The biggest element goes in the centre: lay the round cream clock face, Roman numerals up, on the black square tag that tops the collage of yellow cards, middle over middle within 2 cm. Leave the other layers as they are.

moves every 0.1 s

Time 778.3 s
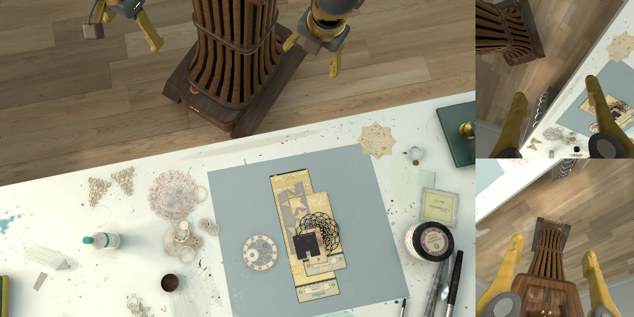C577 R448664352500600500416500554100e406606416 L538684349500600501584501446100e541565393

R500500502 L500500502
L502499500
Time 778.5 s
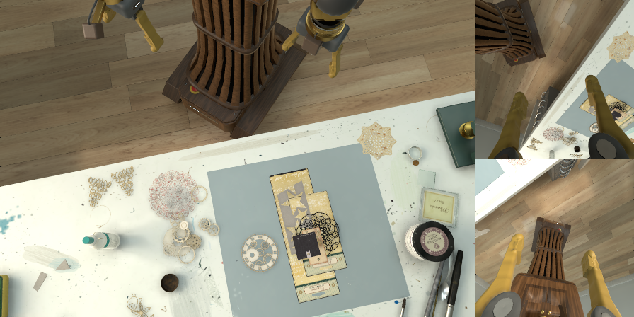C577 R448664352500600500416500554100e405606416 L538685350499600501584501446100e541565393

L503499497500502499500
R501499502 L505500492499506497500
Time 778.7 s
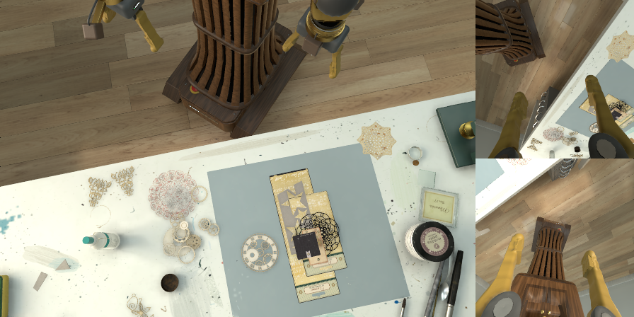C577 R448664352500600500416500554100e405606416 L538685349500600501584501445100e541565393

L507501486499511494500e486508475
L509503478498516491500e484510470
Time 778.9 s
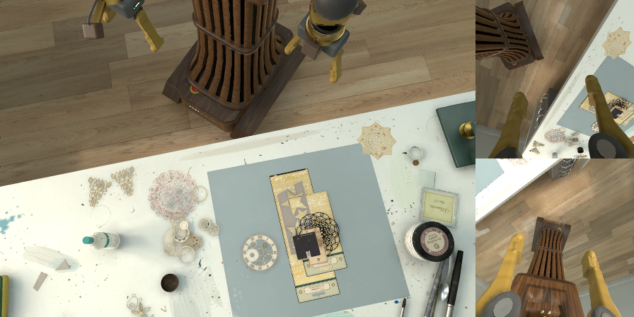C577 R448664352500600500416500554100e405606416 L539685346504600500580497440100e540565391

L511503469498521489500e481513465
L512505461498526486500e478516461
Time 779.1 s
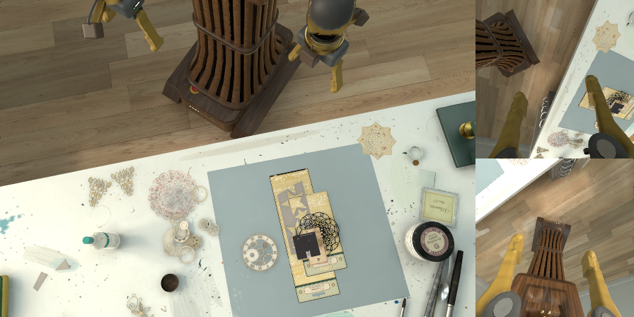C577 R448664352500600500416500554100e405606416 L541686341510600499572492431100e539566388

L512505453497530484500e476520457
L511506445497534482500e475524455
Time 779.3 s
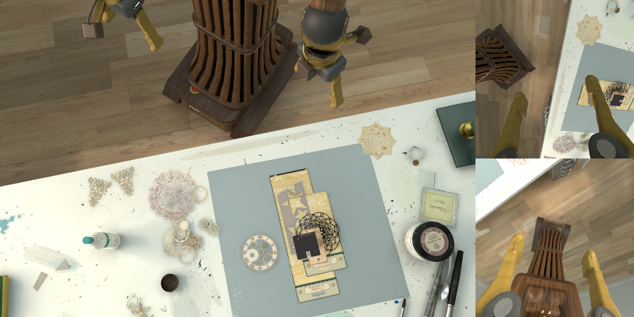C577 R448664352500600500416500554100e405606416 L543687333518598495557485419100e536568383

L508507437497537480500e473528453
L505508430496540479500e473532451
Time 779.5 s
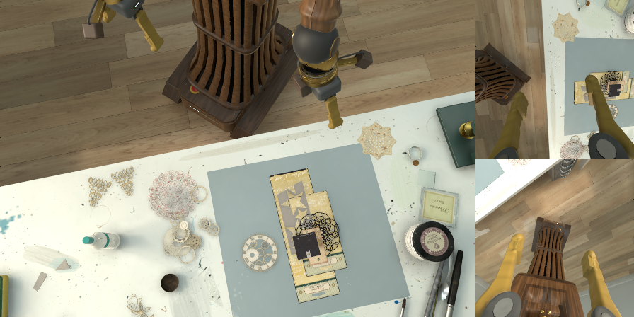C577 R448664352500600500416500554100e405606416 L544688322527596489537479410100e533571377

L500509425496542478500e473536450
L494510421496544477500e474540450
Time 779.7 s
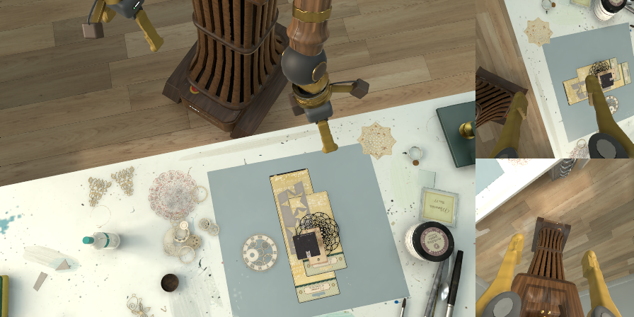C577 R448664352500600500416500554100e405606416 L544690310535591480512474404100e530575370

L487512419495545477500e474544452
L481514419495545477500e476548454
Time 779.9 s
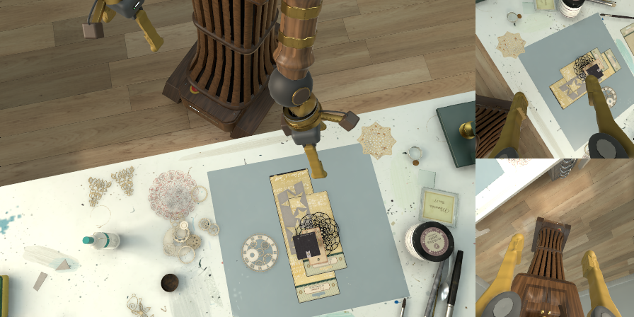C577 R448664352500600500416500554100e405606416 L543691300539588472491473404100e526581364

L475515421494545477500e478551456
L470516425494544477500e481552459
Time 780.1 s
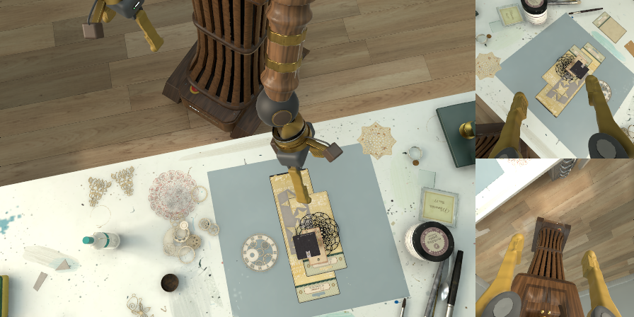C577 R448664352500600500416500554100e405606416 L538695283541580456457475413100e523587358

L466517431493542478500e485553462
L463518438493540480500e488553465
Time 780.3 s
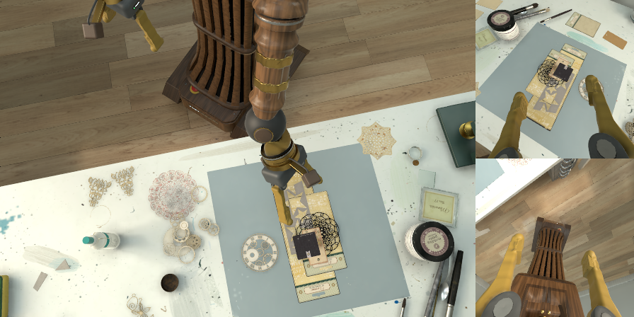C577 R448664352500600500416500554100e405606416 L532698271539573445435479426100e520594352

L463518446493537481500e491553468
L464517453494534483500e492551472
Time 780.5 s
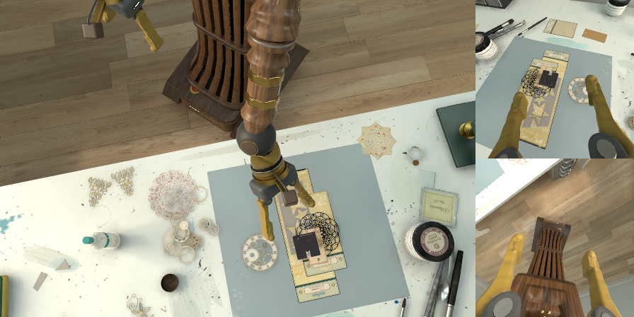C577 R448664352500600500416500554100e405606416 L526701262534568435420485442100e519601348

L466516461494530485500e493549476
L470514469494526487500e493545480
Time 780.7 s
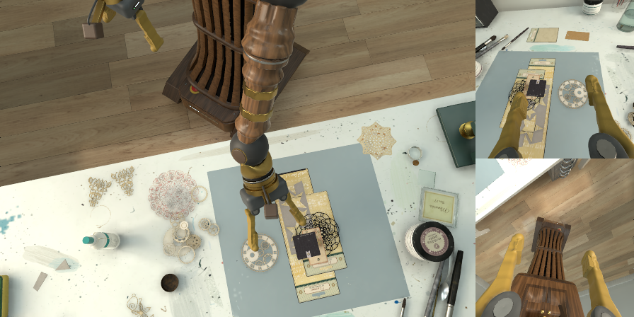C577 R448664352500600500416500554100e405606416 L522703257530564429412490453100e518607345

L475513476495522489500e494541484
L480511483496518491500e494537487
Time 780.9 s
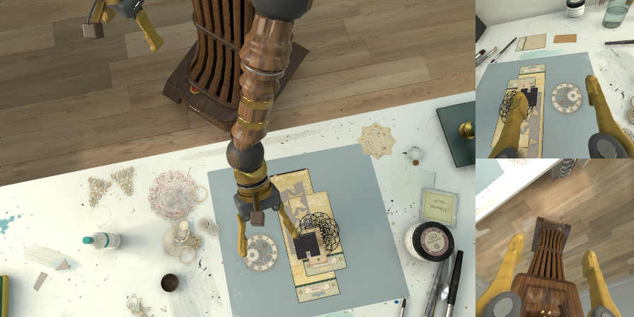C577 R448664352500600500416500554100e405606416 L516706251524560423405496468100e517611343

L485508488496514493500e494532490
L491505494497509495500e494527492
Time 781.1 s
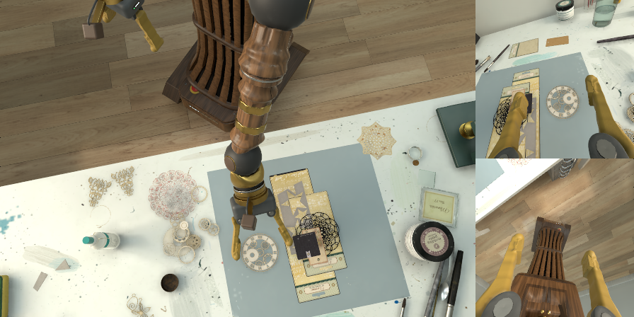C577 R448664352500600500416500554100e405606416 L513707248520557420403499475100e517615341

L496502498e494522494
Le493517497
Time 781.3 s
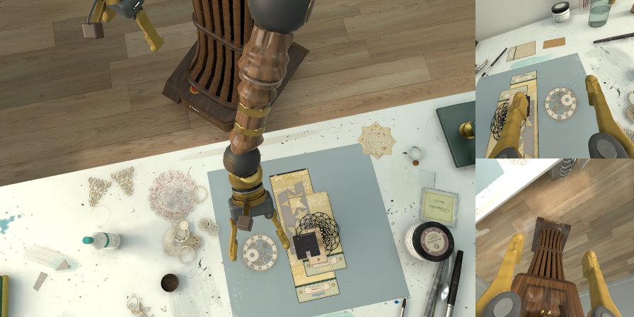C577 R448664352500600500416500554100e405606416 L512708248519556420403501477100e517616341

hold
L503499503
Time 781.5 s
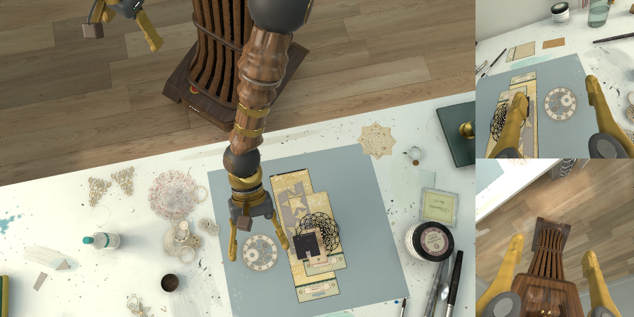C577 R448664352500600500416500554100e405606416 L512708248519556419402501478100e517616341

hold
hold
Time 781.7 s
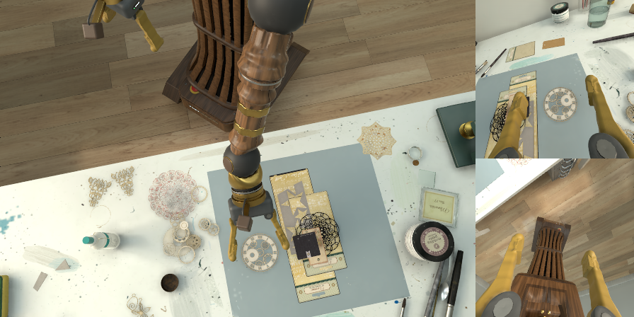C577 R448664352500600500416500554100e405606416 L512708248518556419402501478100e517616341

L503499503500500500500
L503500503500500500460
